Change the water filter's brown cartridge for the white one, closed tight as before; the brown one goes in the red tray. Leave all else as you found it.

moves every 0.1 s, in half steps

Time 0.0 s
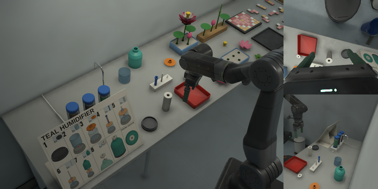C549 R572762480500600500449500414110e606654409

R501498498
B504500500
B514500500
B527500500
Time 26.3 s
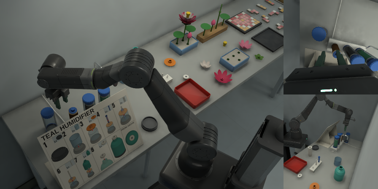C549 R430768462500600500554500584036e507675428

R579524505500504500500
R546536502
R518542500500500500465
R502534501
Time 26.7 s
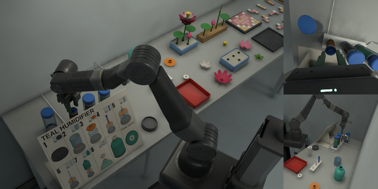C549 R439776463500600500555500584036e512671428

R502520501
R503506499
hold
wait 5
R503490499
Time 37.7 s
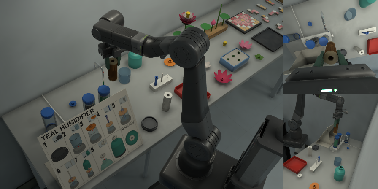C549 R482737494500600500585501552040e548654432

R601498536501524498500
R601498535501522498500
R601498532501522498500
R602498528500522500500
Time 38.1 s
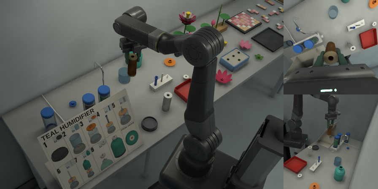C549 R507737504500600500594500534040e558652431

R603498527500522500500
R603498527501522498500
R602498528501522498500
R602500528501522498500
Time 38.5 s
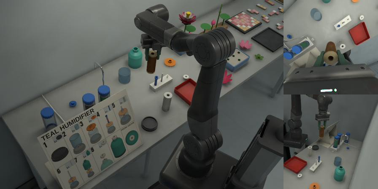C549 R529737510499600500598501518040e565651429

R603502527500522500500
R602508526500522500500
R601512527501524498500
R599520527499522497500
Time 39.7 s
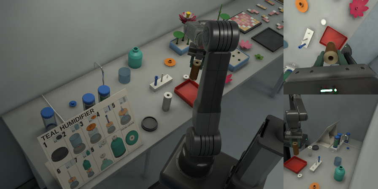C549 R585766525500600500596500473040e574655450

R516582504
R507566499500502500500
R503544499
R501526498
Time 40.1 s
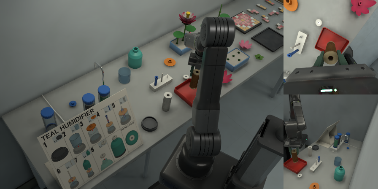C549 R588781526500600499596500471040e574660460

R499510497
R499502497
hold
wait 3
R497500496
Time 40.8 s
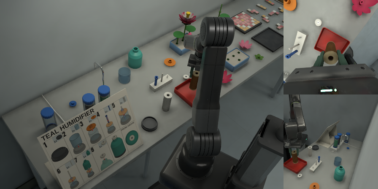C549 R588783526500600500596500471040e574660461

hold
R497498496
hold
hold
R501508498
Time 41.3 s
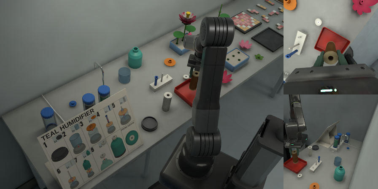C549 R587783526500600500596500471040e574660460

R501520498503502499500
R499536497
R499546497500500500500
R500540500
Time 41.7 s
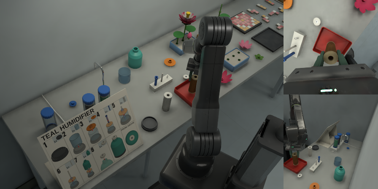C549 R588790526500600500595500470040e574663465

R500528500
R499518497
R499512497500500500524
R499506497
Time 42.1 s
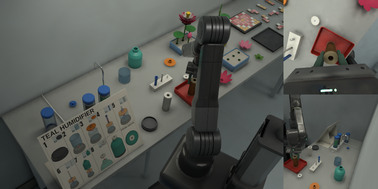C549 R588795526500600500595500470040e574665469

hold
hold
hold
hold
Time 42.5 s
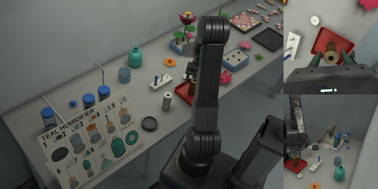C549 R588796526500600500595500470064e574665469

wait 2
R500486500
R500472500
R499450497500500500503
R495434493
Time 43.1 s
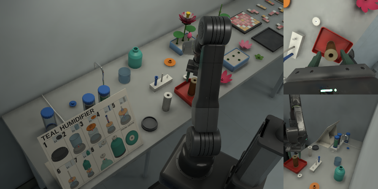C549 R588790526500600500595500470064e574662465

R478430482500494500500
R458440469500486500500
R436458453500478500500
R423474444500472500500
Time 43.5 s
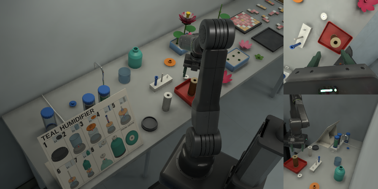C549 R581778521500600500597500477067e571656452

R418484441500470500500
R418492441500470500500
R420500441500470500500
R424506442499472502500
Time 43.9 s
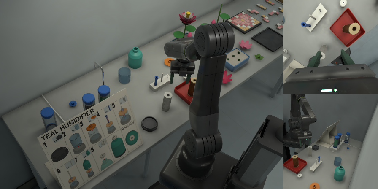C549 R561775507501600500600499502067e566653440

R435512452499480502500
R450518465499488502500
R471520478
R487516491
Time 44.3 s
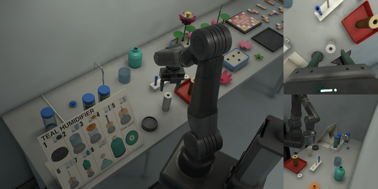C549 R550779499500600500599500513067e563653438

R496510495500500500500
hold
hold
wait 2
R503510499
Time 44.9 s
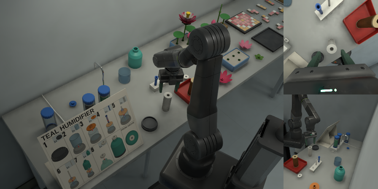C549 R550780499500600500599500513067e563653438

R504524500
R504544500
R503556499
R503554499
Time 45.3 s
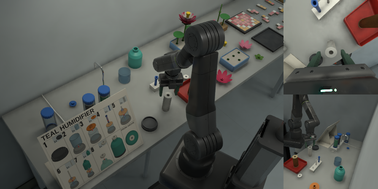C549 R551789499500600500599500513067e559655446

R501542498502500501460
R499528497502500501460
R499518497500500500460
R501508498500500500460
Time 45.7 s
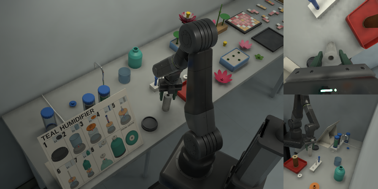C549 R551796499500600500599500513044e556658452

R501500498500500500460
R501500498500500500490
R500500500500500500490
R500500500500500500490
hold
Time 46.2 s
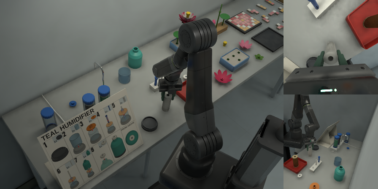C549 R551797499500600500599500513040e556658452

R499500497
hold
hold
hold
R501488498
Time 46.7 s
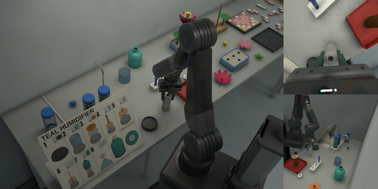C549 R551797499500600500599500513040e556658452

R501472498
R499446497
R499422497500498500500
R496404498500496500500
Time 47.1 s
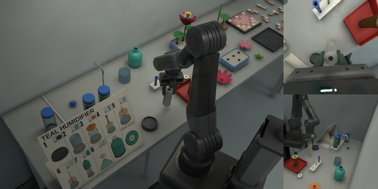C549 R551783499500600500599500514040e561654443

R492398498500494500500
R486396497500492500500
R479396498500488500500
R471398499500486500500
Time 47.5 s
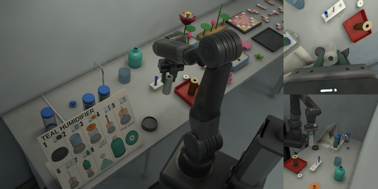C549 R547760499500600501598500521040e568650427

R463404497500484500500
R448410496500484500500
R435420495500484500500
R420438494498482499500
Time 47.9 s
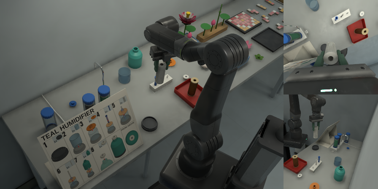C549 R535741498500600501594499533040e571649420

R409456493499482502500
R401476491499482502500
R395490490500482500500
R394498488500484500500
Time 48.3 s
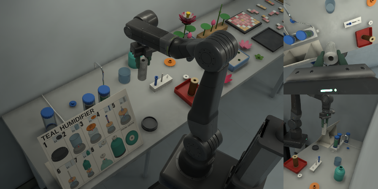C549 R513737496501600500589499546040e565650424

R397500482499484502500
R397500476499482502500
R399500473501482503500
R399500468501482503500
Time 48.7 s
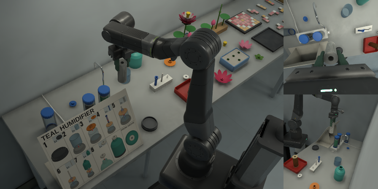C549 R490737491500600500582500557040e554652428

R402498463499484502500
R405498457500484500500
R408498452500482500500
R410500449499482502500
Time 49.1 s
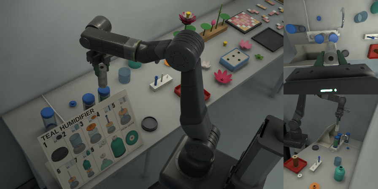C549 R469737482501600500574499567040e543655429

R410504447499482502500
R416514445499482502500
R419528447500484500500
R427548451500484500500
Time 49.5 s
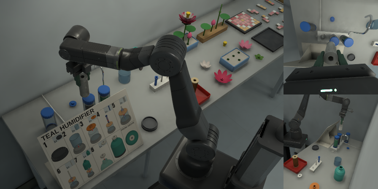C549 R452740472501600500566499575040e531660428

R436566458499484502500
R451580468499486502500
R465590475499488502500
R477596484501492503500
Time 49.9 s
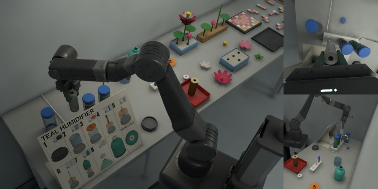C549 R439760463500600500557500582040e519666427

R487594491502494501500
R496582495
R499568497
R502544501499500502500
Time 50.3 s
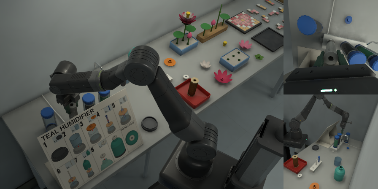C549 R438778462500600500555499584040e511672428

R502526501
R502510501
R503502499
hold
hold
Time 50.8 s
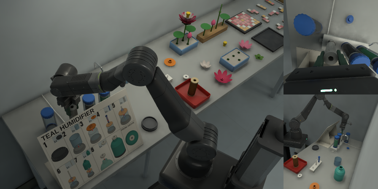C549 R438780463500600500555500584040e510673428

hold
hold
R504498502
R505498503
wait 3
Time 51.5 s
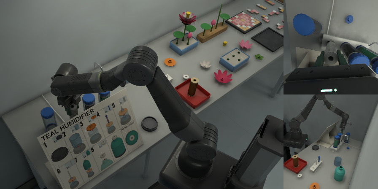C549 R438780463500600500555500584040e510673429

R501504498
R501512498
R503518499
R503518499
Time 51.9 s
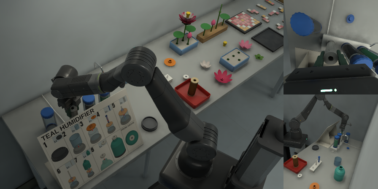C549 R438783463500600500555500584040e509674429

R503518499
R503518499
R503526499
R503528499
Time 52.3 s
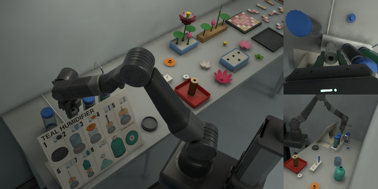C549 R438787463500600500555500584040e507675429

R503526499
R503520499
R503520499
hold
hold
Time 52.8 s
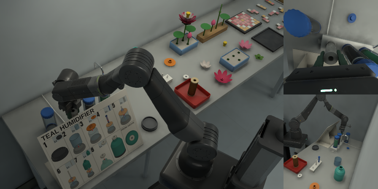C549 R438788463499600500555500584040e506676429

R503512499
R503506499
R503500499
R503496499
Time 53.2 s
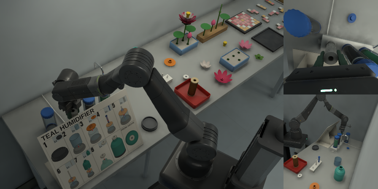C549 R438788463500600500555500584040e507676429

R503494499
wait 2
R503498499500500500514
R503502499500500500518
hold
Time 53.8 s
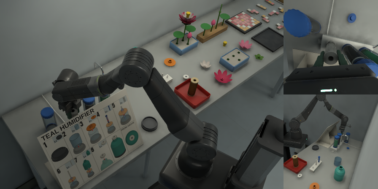C549 R438788463500600500555500584040e507675429

R503502499
hold
R503498499
R503486499
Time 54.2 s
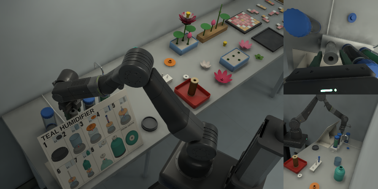C549 R438788463500600500555500584058e507676429

R503468499
R502440501
R500420504500500500480
R497418523500502500500
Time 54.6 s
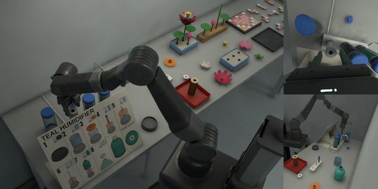C549 R438776463500600500555500584058e511672428

R492430546500504500500
R485458573500508500500
R479486593500510500500
R476510603500512500500
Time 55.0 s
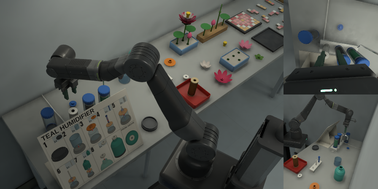C549 R435767478500600500559500581038e510674435

R478524599500512500500
R482552583500512500500
R486578565500510500500
R490594545502510501500
